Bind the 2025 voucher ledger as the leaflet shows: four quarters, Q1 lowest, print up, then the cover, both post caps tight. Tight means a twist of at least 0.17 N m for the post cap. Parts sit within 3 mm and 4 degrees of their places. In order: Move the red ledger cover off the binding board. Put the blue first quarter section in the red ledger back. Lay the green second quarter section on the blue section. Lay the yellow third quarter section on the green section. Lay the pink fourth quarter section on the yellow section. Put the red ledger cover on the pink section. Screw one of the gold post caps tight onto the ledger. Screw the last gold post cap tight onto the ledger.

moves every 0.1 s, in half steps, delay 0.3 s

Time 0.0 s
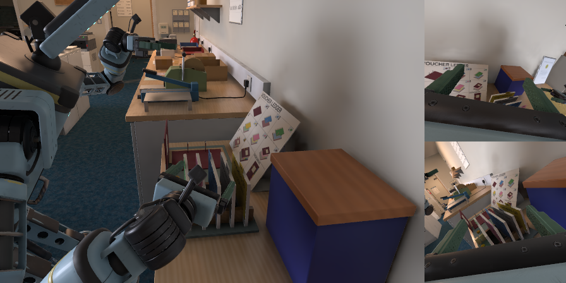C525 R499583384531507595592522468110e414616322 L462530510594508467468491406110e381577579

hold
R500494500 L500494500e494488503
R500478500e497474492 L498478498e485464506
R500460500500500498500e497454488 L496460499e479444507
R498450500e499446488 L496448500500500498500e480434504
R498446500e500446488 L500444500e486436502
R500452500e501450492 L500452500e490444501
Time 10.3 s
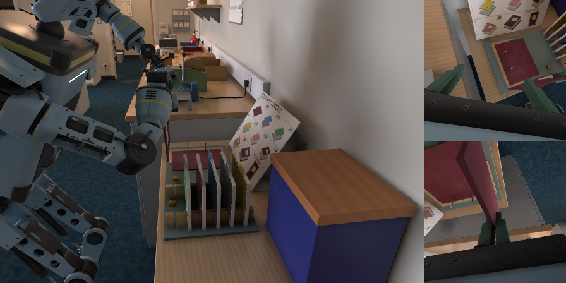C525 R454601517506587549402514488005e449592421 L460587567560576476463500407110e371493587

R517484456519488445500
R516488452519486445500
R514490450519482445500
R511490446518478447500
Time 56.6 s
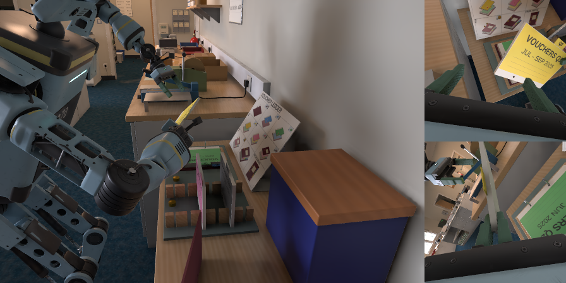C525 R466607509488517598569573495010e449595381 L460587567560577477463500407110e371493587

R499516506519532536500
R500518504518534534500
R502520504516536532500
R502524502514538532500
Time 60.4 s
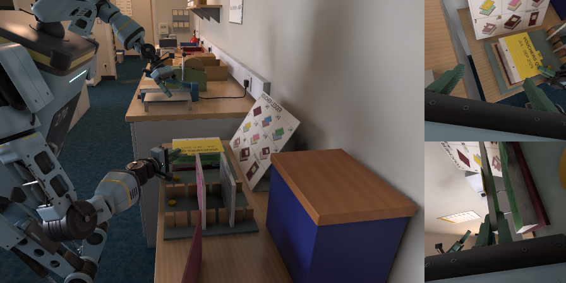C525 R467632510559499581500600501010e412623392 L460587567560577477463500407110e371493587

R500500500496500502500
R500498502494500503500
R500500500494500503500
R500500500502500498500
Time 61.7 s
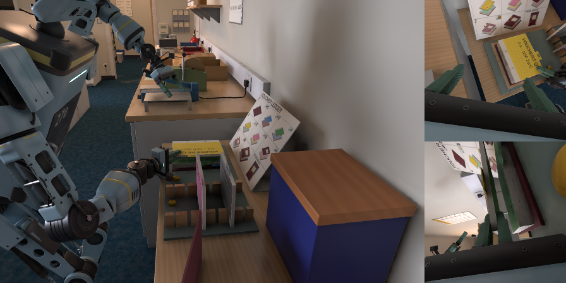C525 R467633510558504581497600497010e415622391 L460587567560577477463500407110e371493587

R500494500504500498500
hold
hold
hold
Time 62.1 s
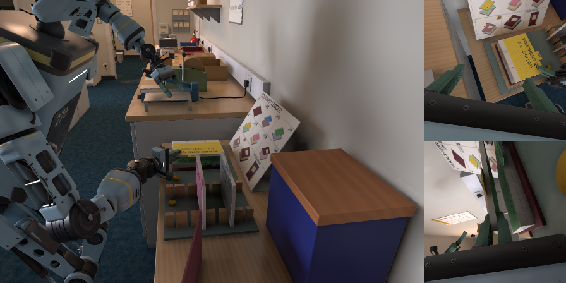C525 R467632510558505581497600496010e415622391 L460587567560577477463500407110e371493587

R500498500500500500500
R500500500498500500500
R500500500498500500500
R500502500498500500500
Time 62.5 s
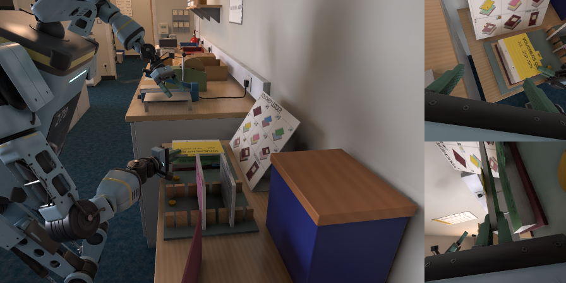C525 R467632510558504581497600497010e415622391 L460587567560577477463500407110e371493587

R500502500496500500500
R500500500496500500500
R500500502498500500500
R500500502498500500500
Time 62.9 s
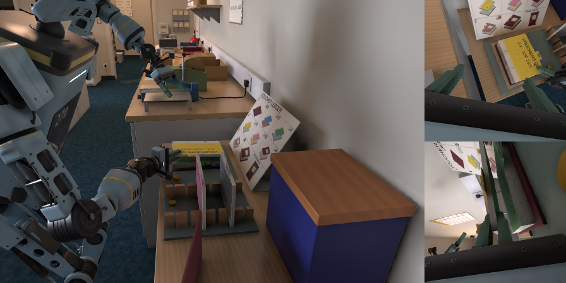C525 R467633510558507581496600494010e417621390 L460587567560577477463500407110e371493587

R500500500
R500498500500498500500
hold
hold
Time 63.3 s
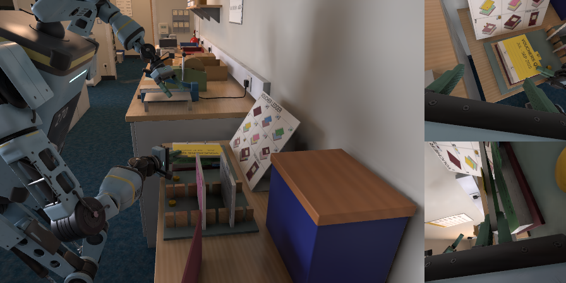C525 R467633510558511580494599491010e419620390 L460587567560577477463500407110e371493587

hold
R498498500500500500510
hold
R500500500
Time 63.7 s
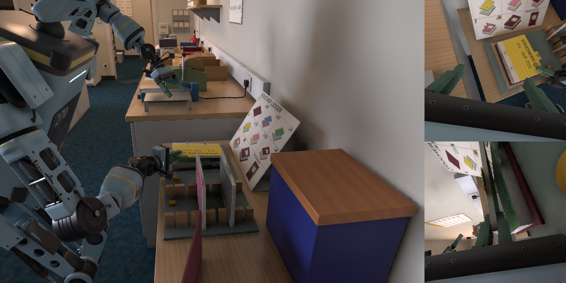C525 R467634510558511581494599491010e420620390 L460587567560577477463500407110e371493587

hold
R498502496498500502500
R493508491495500505500
R490510481493502505500
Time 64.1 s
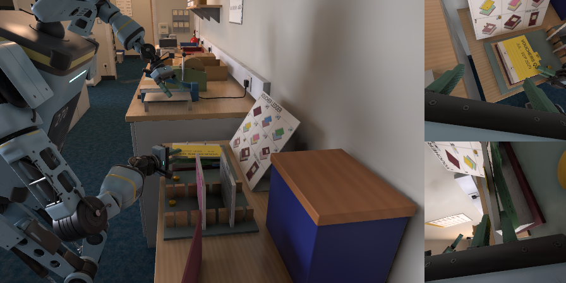C525 R467634510558511581494599491020e420620390 L460587567560577477463500407110e371493587

R485508474495508505500
R482504468496512502500
R480500466498514502500
R484498468498514500500
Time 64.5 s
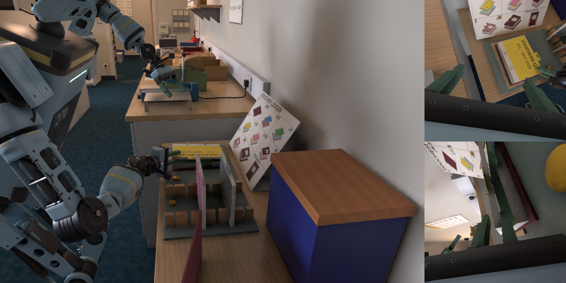C525 R466635507559516579491599487020e420619387 L460587567560577477463500407110e371493587

R486500469500512500500
R489500479500510500500
R495500491
hold
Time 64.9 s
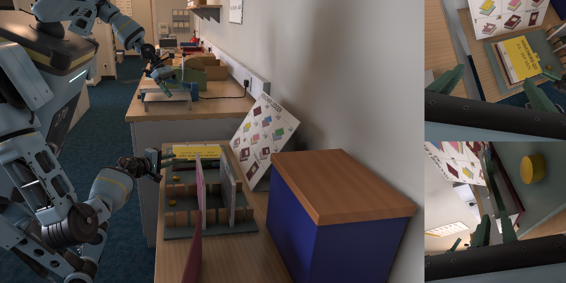C525 R462635500566518573488598486020e414622383 L460587567560577476463500407110e371493587

hold
hold
hold
R500502500
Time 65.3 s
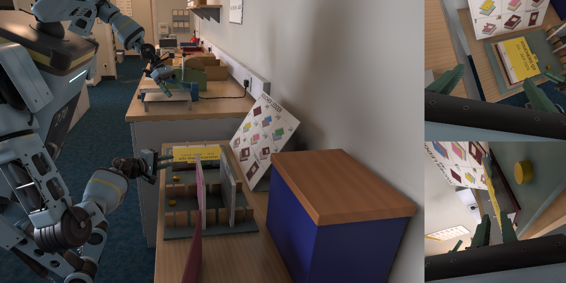C525 R461635498568518571488598487020e413622383 L460587567560577477463500407110e371493587

hold
R500502502
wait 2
R503492490497494494500
R505482479497488488500e528480464
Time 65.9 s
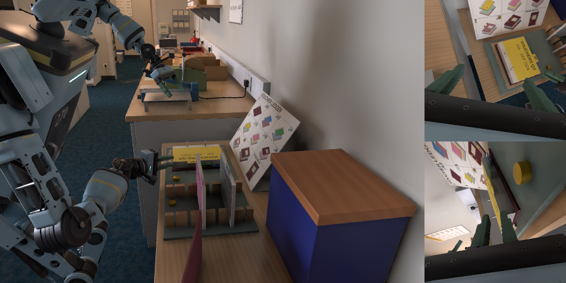C525 R461636499568518571488598487020e413622383 L460587567560577477463500407110e371493587

R510470465494480481500
R514460452491474475510
R520452437486468468500
R523446429483462464500
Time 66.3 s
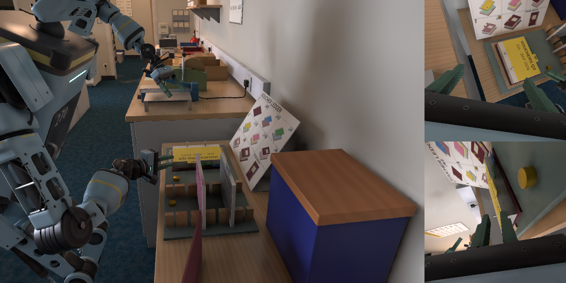C525 R461633496565515575494599485020e418618376 L460587567560577477463500407110e371492587

R526446422481460462500
R526450418479460460500
R528454416477460461500
R527458414475462463500
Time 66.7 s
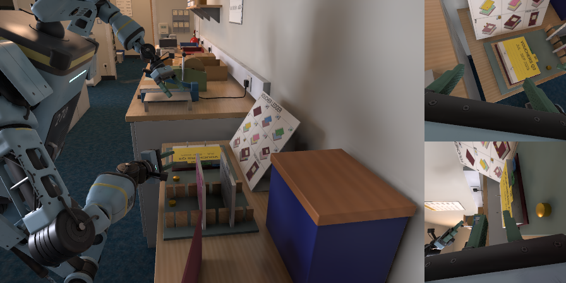C525 R466623481548511587523594476030e428602356 L460587567560576476463500407110e371493587

R529460414471464463500
R529462412469464464500
R531464411469464466500
R533466409469464466500
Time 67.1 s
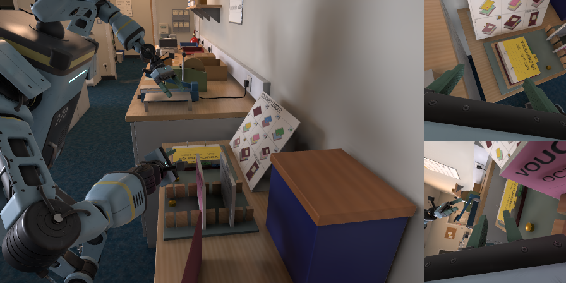C525 R471613463525517595556578471030e428585339 L460587567560576476463500407110e371493587

R535468407471464463500
R536472405471462463500
R540474404471462463500
R544480404473462463500
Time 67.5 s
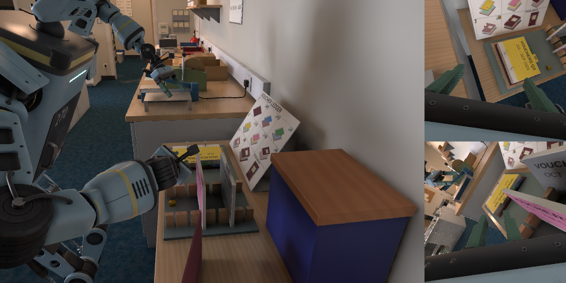C525 R478605443507535593581553474030e426573332 L460587567560576476463500407110e371493587

R548490403473462463500
R551500409473464463500
R549516427476466467500
R542532450478470472500
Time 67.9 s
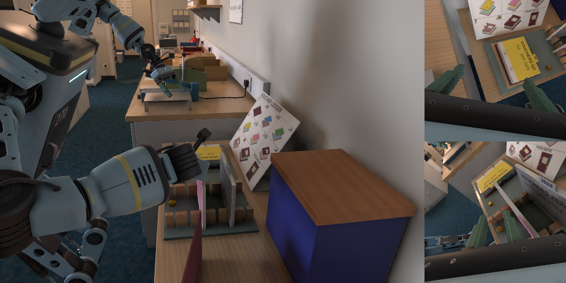C525 R486601422494554584597524491030e428566330 L460587567560576477463500407110e371493587

R525538489486480484500
R508536517493492493500
R499528522
R498518516
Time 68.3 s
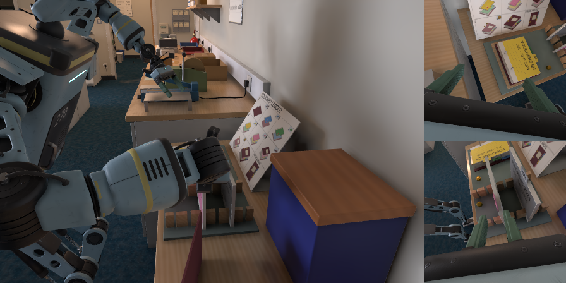C525 R496604408490569572599502512030e433567334 L460587567560577477463500407110e371492587

hold
R500504504
hold
hold
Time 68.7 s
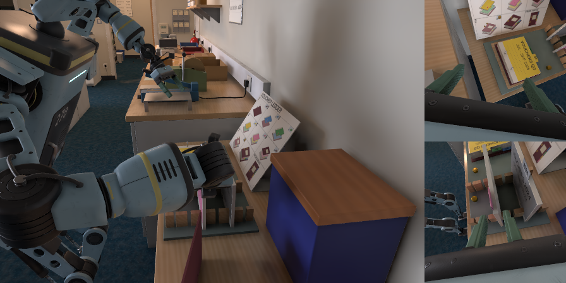C525 R496610412489570570599501514030e434569336 L460587567560577477463500407110e371492587

hold
R499510510
R497522523
R494530531
R494532533
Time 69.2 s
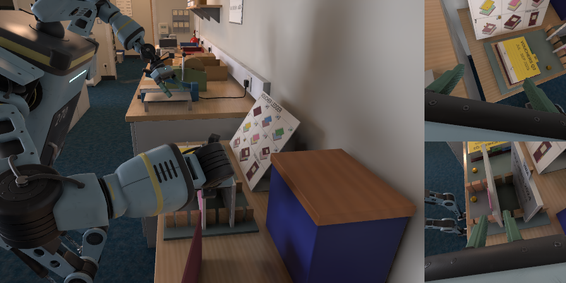C525 R496610413490570570599501514030e435569336 L460587567560577477463500407110e371492587

R496528529
R497520521
R499510510
R500504502
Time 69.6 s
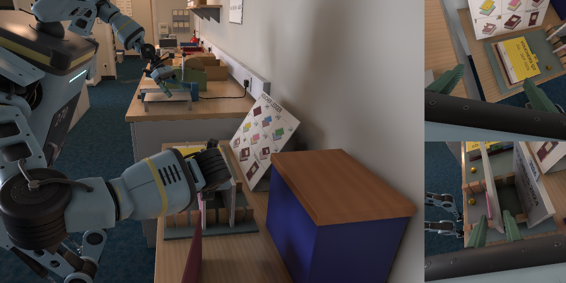C525 R495617419489570570599501514030e436573339 L460587567560577477463500407110e371492587

hold
R500500500500500498470
hold
hold
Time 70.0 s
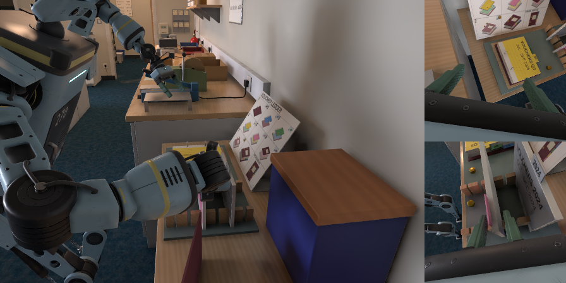C525 R495618421489570570599501514030e436573339 L460587567560577477463500407110e371492587

hold
hold
hold
R500484500
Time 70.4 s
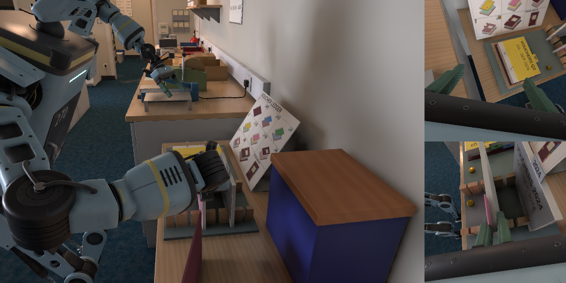C525 R495618421490570570599500514010e436573339 L460587567560577477463500407110e371492587

R500466500
R500444500
R498430502504500501500
R496424515509504507500
R490430532514510512500e506482497
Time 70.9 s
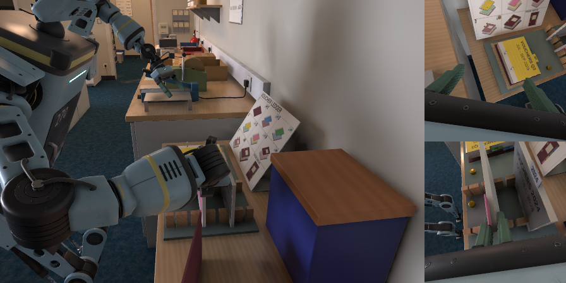C525 R495612420490571570599500514010e436571338 L460587567560577477463500407110e371492587

R483452555519518522500
R477474573524522529500
R472492582529524535500
R474500582529526535500
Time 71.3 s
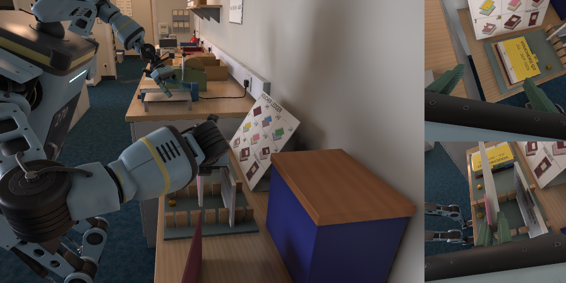C525 R493598427490564576599508507010e437568338 L460587567560577477463500407110e371493587

R476506578527526535500
R476508580527524535500
R476512580527524535500
R476512578527526535500
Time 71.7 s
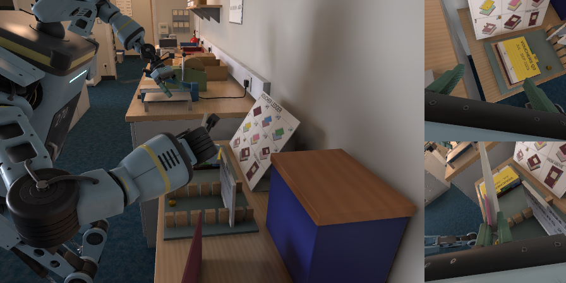C525 R487598445492545589594534492010e437575341 L460587567560577477463500407110e371493587

R477514575527526535500
R477516575526524533500e496544529
R477516575528524533500
R477516573529526535500
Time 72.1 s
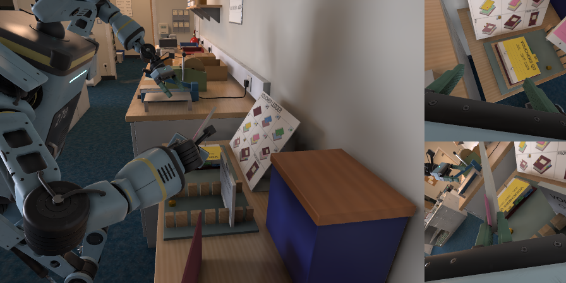C525 R482601462501526597579559484010e437584346 L460587567560577477463500407110e371493587

R477518573527526535500
R477518571526524533500
R477520571526524533500
R476522569524526533500
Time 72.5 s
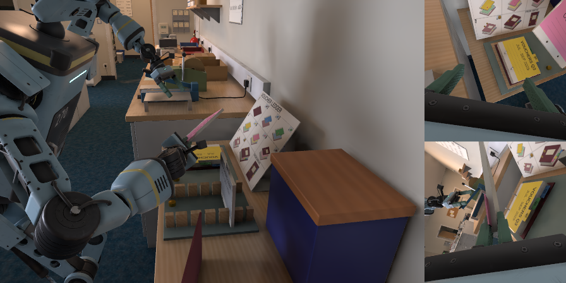C525 R478604478516508598557580484010e436594354 L460587567560577477463500407110e371493587

R476524569522528533500
R475528570520528534500
R475534570520528534500
R474540568518528534500
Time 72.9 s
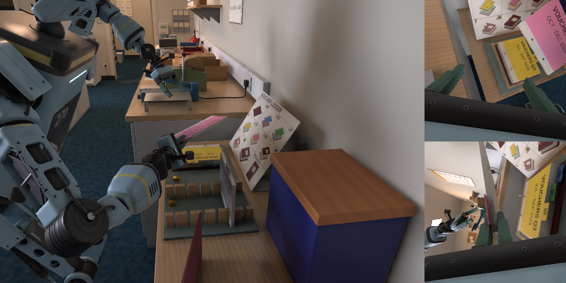C525 R473609493535497594532594491010e432607367 L460587567560577477463500407110e371493587

R479550557514526531500
R483554544509520523500e432542571
R489552526506512513500e445528545
R495542511e457518526
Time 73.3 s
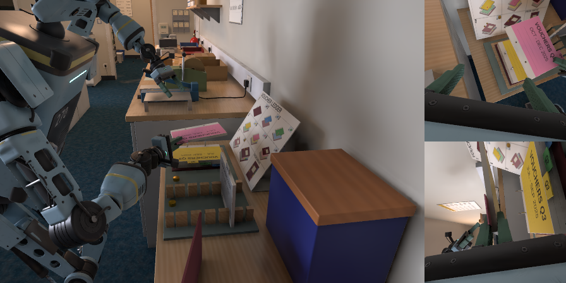C525 R469618507555498583506600499010e419620386 L460587567560577477463500407110e371492587

R498532500
R498520498
R498508500
hold
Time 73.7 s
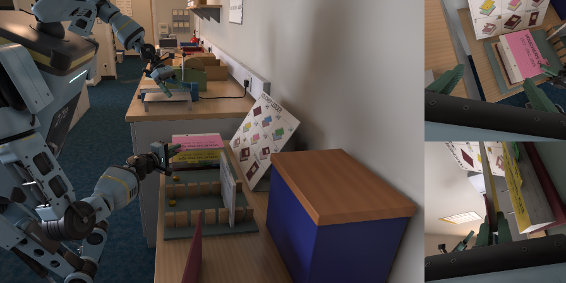C525 R467628510559500580499600501010e410625393 L460587567560577477463500407110e371493587

R500498500
hold
hold
hold
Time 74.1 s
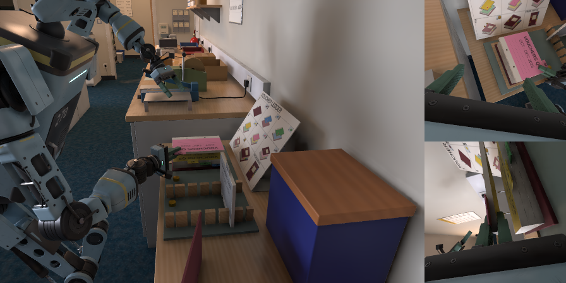C525 R467630511559500580499600501010e408625394 L460587567560577477463500407110e371493587

hold
hold
R500494500
R500492500
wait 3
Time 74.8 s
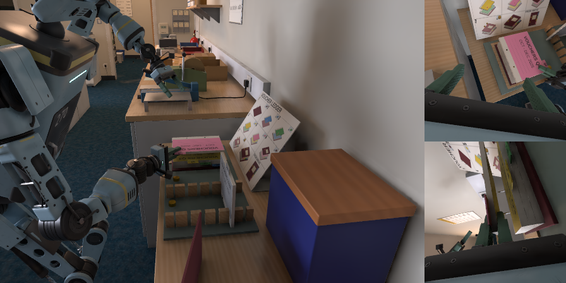C525 R467629511559500580499600501010e409625393 L460587567560577477463500407110e371493587

R500500498502500498500
R500504498
R500506498
R500504500
R500504500
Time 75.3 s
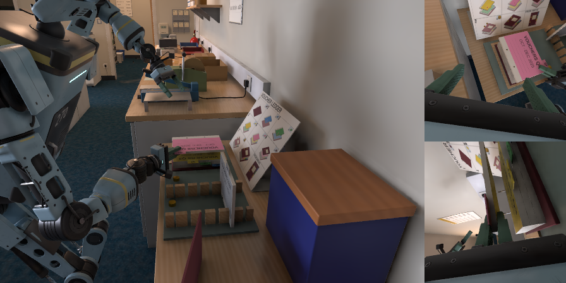C525 R467630510559499580500600501010e408625394 L460587567560577477463500407110e371493587

R500504500
R500504500
R500504500
R500502500500500498500
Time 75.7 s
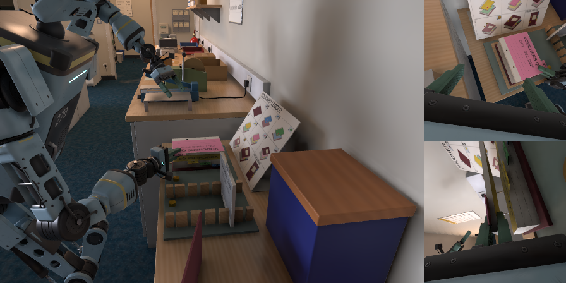C525 R467631510559499580500600501010e406626394 L460587567560577477463500407110e371493587

R500500500496500499500
R500498500494500499500
R500498500494500499500
R500500500494500499500
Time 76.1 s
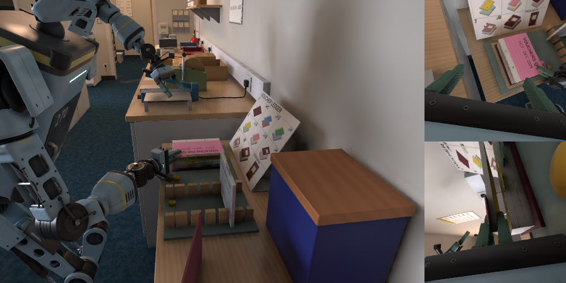C525 R467633510559500580500600500010e406626394 L460587567560577477463500407110e371493587

R500498500494500499500
R498498500496498499500
hold
hold
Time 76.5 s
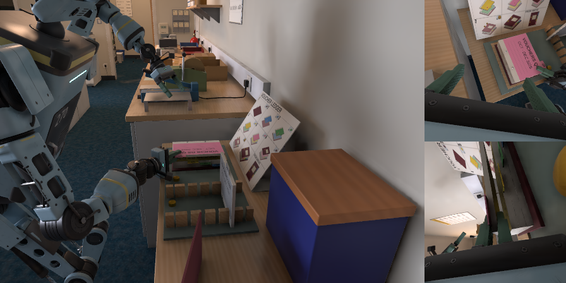C525 R467633510560505580499600494010e412624393 L460587567560577477463500407110e371493587

hold
hold
R500496500500500500510
R500492500
R500494500500500500500
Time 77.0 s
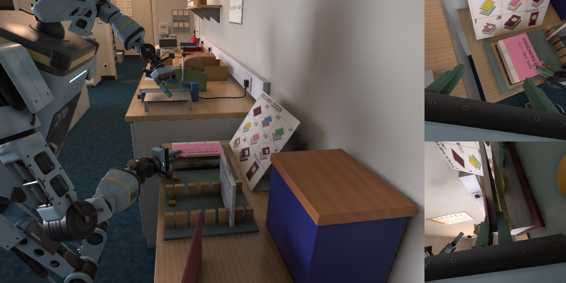C525 R467633510559506580500600492010e412623392 L460587567560577477463500407110e371493587

hold
R493500491500500504500
R488502481501502510500
R482502470503506508500
